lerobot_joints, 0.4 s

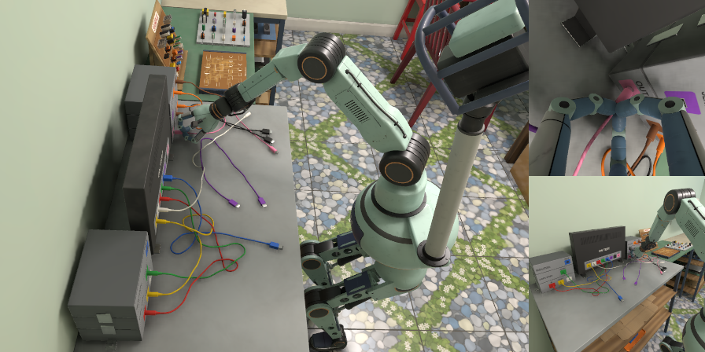R joints 29 36 96 107 22 -62, 611 -277 28, 72 -7 -69, 27 -89 37, 1, tips 0 -8 133, 7 3 130, -6 7 134. Torso joints 171. Base. Camera 481 932 1123, -9 -68 -73, -100 4 9
{"j1.pos": 29.3, "j2.pos": 36.1, "j3.pos": 96.2, "j4.pos": 107.4, "j5.pos": 21.6, "j6.pos": -62.0, "grip.pos": 0, "thumb_x.pos": 0.0, "thumb_y.pos": -8.4, "thumb_z.pos": 133.2, "index_x.pos": 6.7, "index_y.pos": 3.1, "index_z.pos": 129.6, "middle_x.pos": -6.2, "middle_y.pos": 6.7, "middle_z.pos": 134.3, "t1.pos": 170.9, "forward.pos": 0.0, "left.pos": 0.0, "turn_left.pos": 0.0}

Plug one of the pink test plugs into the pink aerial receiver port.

{"j1.pos": 29.3, "j2.pos": 36.9, "j3.pos": 96.4, "j4.pos": 114.7, "j5.pos": 24.0, "j6.pos": -69.2, "grip.pos": 0, "thumb_x.pos": 0.0, "thumb_y.pos": 4.1, "thumb_z.pos": 123.7, "index_x.pos": -3.3, "index_y.pos": -2.0, "index_z.pos": 121.6, "middle_x.pos": 10.3, "middle_y.pos": -6.2, "middle_z.pos": 118.8, "t1.pos": 170.9, "forward.pos": 0.0, "left.pos": 0.0, "turn_left.pos": 0.0}
